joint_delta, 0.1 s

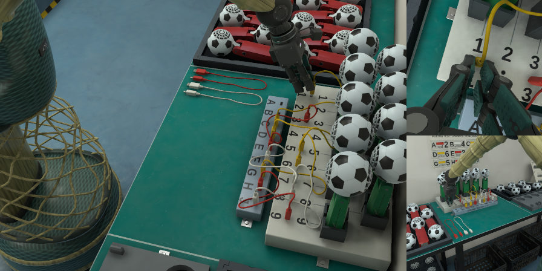R joints 135 -5 8 83 -21 -31 36, 947 -118 87, 40 -9 -91, -20 -98 1, 11. Torso joints 518. Camera 798 -1071 889, -9 68 -73, 100 8 -5

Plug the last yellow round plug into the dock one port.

R496499498501500505501495
